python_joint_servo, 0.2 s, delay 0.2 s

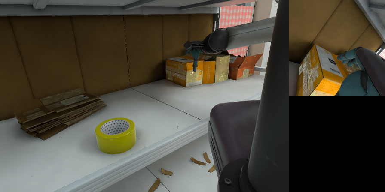R joints 36 84 80 98 17 -41 -91, 707 177 141, 56 21 -80, 77 24 59, 96, tips 15 -12 123, 21 106 124, 4 106 125, -13 107 122, -28 104 102. Torso joints 735. Camera -164 227 290, 91 20 -35, 19 -98 -6
arm.servo_j([0.637, 1.463, 1.391, 1.714, 0.302, -0.714, -1.585])
arm.gripper.move(0.096)
arm.move_thumb(0.015, -0.012, 0.123)
arm.move_index(0.021, 0.106, 0.124)
arm.move_middle(0.004, 0.106, 0.125)
arm.move_ring(-0.013, 0.107, 0.122)
arm.move_little(-0.028, 0.104, 0.102)
torso.move(0.735)

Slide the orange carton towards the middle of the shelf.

arm.servo_j([0.538, 1.551, 1.387, 1.603, 0.257, -0.734, -1.521])
